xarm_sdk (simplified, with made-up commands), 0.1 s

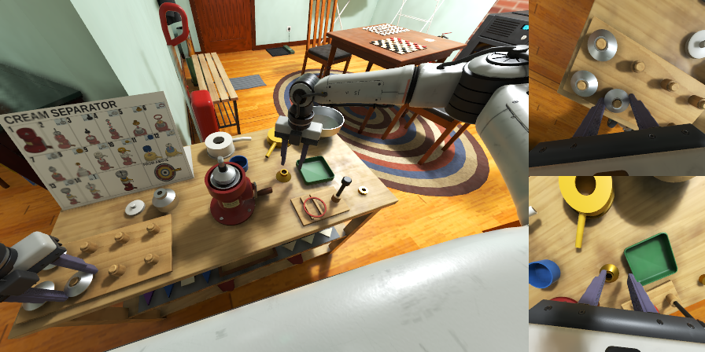R 528 -227 58, 0 0 -100, -56 -83 0, 50. L 325 406 24, 0 0 -100, 66 -76 0, 57. Base. Head -15 52. Camera 143 -20 521, 60 -16 -78, -26 -96 0
right.set_servo_cartesian([527.6, -226.7, 57.5, -179.9, -0.2, -34.2])
right.set_gripper_position(331)
left.set_servo_cartesian([325.3, 405.5, 23.7, 179.9, 0.0, 40.9])
left.set_gripper_position(379)
base.move(0.0, 0.0, 0.0)
head.move(-15.3, 51.6)

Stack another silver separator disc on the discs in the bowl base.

left.set_servo_cartesian([326.3, 404.3, 42.1, 179.9, 0.0, 41.0])
left.set_gripper_position(359)
